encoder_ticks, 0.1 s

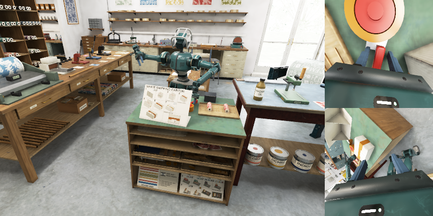R joints 75 85 -44 106 -58 91 54, 392 -337 320, 25 56 -79, -33 -72 -61, 70. L joints 100 60 -124 88 -89 46 16, 544 377 27, 33 -7 -94, -22 -98 0, 50. Torso joints 374. Base. Camera 2102 982 786, -77 -46 -44, -52 85 1
2897,3011,1552,3257,1393,3078,2666,70,3182,2728,642,3044,1030,2573,2226,50,374,0,0,2048

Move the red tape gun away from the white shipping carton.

2897,3011,1552,3257,1393,3078,2666,70,3182,2728,643,3044,1030,2573,2226,11,374,0,0,2048
